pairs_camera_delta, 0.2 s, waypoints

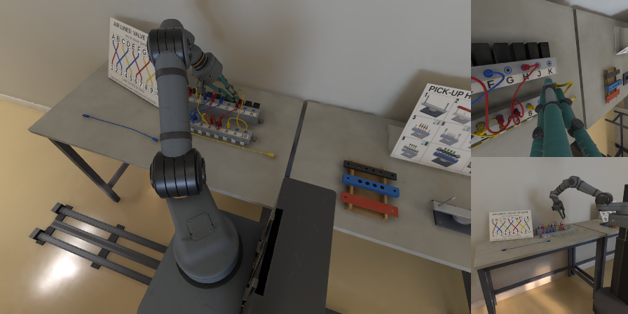R -6 -251 953, 57 40 71, 76 -59 -28, 18. Base. Camera 796, 0 -57 -82

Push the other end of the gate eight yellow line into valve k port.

position x=+39 y=-6 z=+13 rotation rx=+6.0 ry=+5.3 rz=+2.4 grip=-17
